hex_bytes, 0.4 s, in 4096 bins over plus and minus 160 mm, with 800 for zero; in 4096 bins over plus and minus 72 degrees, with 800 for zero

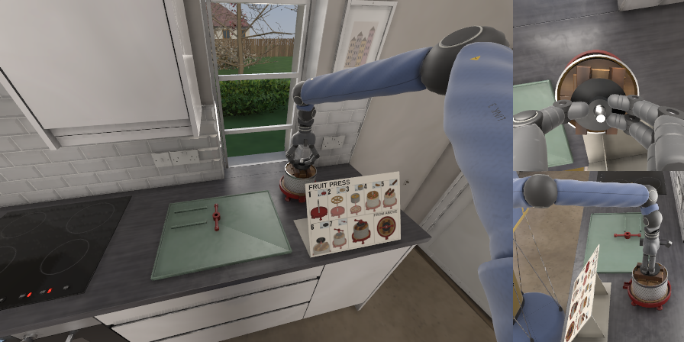R 229 521 796, 6 100 -1, 100 -6 -1, 25, tips 0 -25 158, 15 23 160, -15 23 161. Base. Camera 1625, 0 58 81, 100 0 0

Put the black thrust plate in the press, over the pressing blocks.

7FC7FE83A800800800EE480074186D8008A084D8008B3866800800800
